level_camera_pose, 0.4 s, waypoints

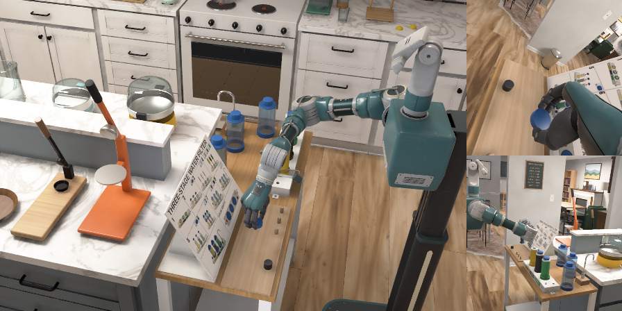R 99 1218 1255, -1 100 -1, -57 -1 -82, 33, tips 15 22 124, 24 69 125, 6 70 125, -10 43 56, -22 42 51. Base. Camera 2185, 1 60 80, 100 -2 0
R525804564499600499443499418033t500500500i500500500m500500500r500500500l500500500 B500500500

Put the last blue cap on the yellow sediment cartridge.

R536793598500600499443499417018t501518496i499492498m500491497l501499500
